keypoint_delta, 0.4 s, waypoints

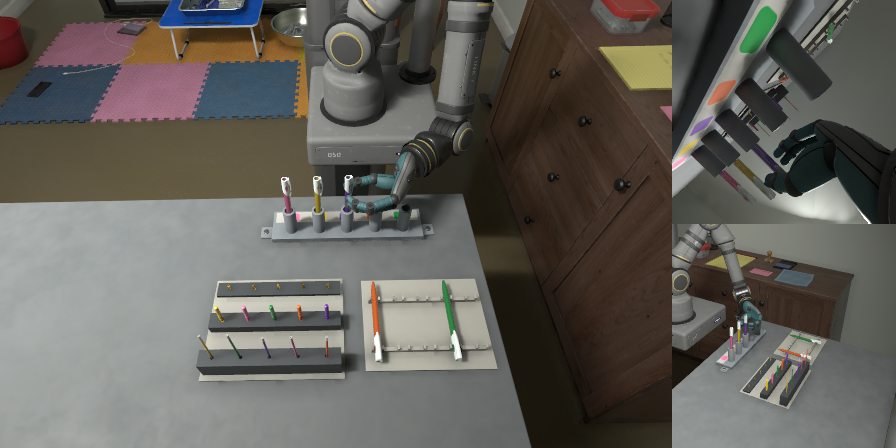R 17 500 455, -100 2 -9, 9 2 -100, 20, tips 12 23 105, 20 55 105, 6 55 105. Base. Camera 602, -1 79 62, 100 2 0

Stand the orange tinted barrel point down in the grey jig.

R524471505499510495504514486t500500500i500500500m500500500 B500500500
